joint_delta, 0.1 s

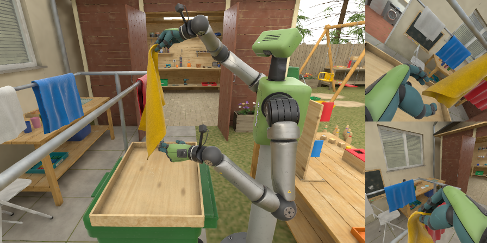R joints 126 -4 -78 70 48 -102 119, 592 106 1476, 70 26 -67, 60 -72 34, 0, tips 14 36 125, 25 50 125, 4 52 126, -10 43 56, -22 42 50. L joints -9 18 22 133 53 -51 62, 482 264 1080, 56 -81 -20, -82 -57 -1, 52, tips 15 -13 124, 24 -80 125, 6 -80 125, -10 -40 66, -22 -39 59. Camera 217 979 1473, 26 -90 -36, -96 -27 -1

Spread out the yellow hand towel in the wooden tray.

R500500500500500500500499t503525491i496489496m501489494r500500500l500500500 L500500500500500500500501t500500500i500499500m500500500r500500499l501500500
